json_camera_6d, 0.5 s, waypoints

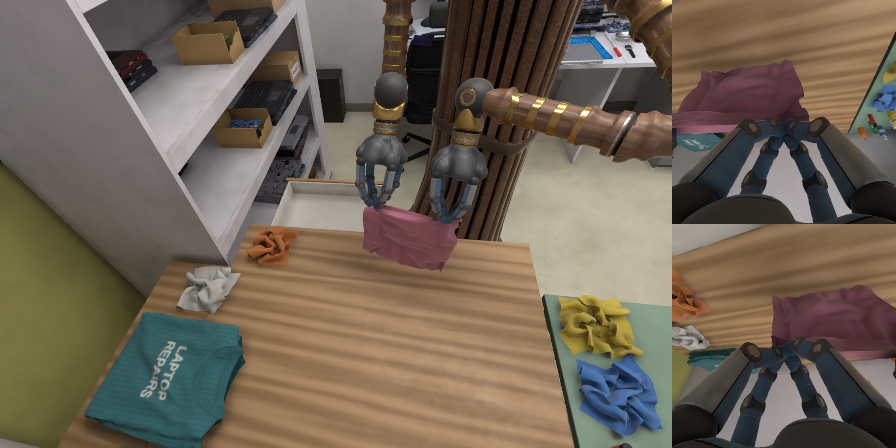R 107 -63 926, -9 91 41, 35 41 -84, 0, tips 0 -5 176, 13 -1 179, 2 12 180, -13 -1 179. L 281 -20 857, -9 91 40, 93 -7 36, 2, tips 0 10 179, 6 -2 176, -2 -12 179, -11 -2 177. Base. Camera 1699, -11 -66 -74
{"right": {"position": [0.107, -0.063, 0.926], "rotation": [0.932, -0.072, 0.355, 0.352, 0.409, -0.842], "gripper": 0.000, "thumb": [0.000, -0.005, 0.176], "index": [0.013, -0.001, 0.179], "middle": [0.002, 0.012, 0.180], "ring": [-0.013, -0.001, 0.179]}, "left": {"position": [0.281, -0.020, 0.857], "rotation": [-0.353, -0.401, 0.845, 0.932, -0.068, 0.356], "gripper": 0.002, "thumb": [0.000, 0.010, 0.179], "index": [0.006, -0.002, 0.176], "middle": [-0.002, -0.012, 0.179], "ring": [-0.011, -0.002, 0.177]}, "base": [0.000, 0.000, 0.000]}

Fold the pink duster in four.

{"right": {"position": [0.107, -0.064, 0.926], "rotation": [0.932, -0.070, 0.355, 0.351, 0.409, -0.842], "gripper": 0.000, "thumb": [0.000, 0.009, 0.166], "index": [-0.016, 0.000, 0.159], "middle": [0.000, -0.021, 0.157], "ring": [0.018, 0.000, 0.158]}, "left": {"position": [0.281, -0.020, 0.857], "rotation": [-0.353, -0.400, 0.846, 0.932, -0.069, 0.356], "gripper": 0.000, "thumb": [0.000, -0.010, 0.166], "index": [-0.017, 0.000, 0.159], "middle": [0.000, 0.018, 0.158], "ring": [0.015, 0.000, 0.159]}, "base": [0.000, 0.000, 0.000]}
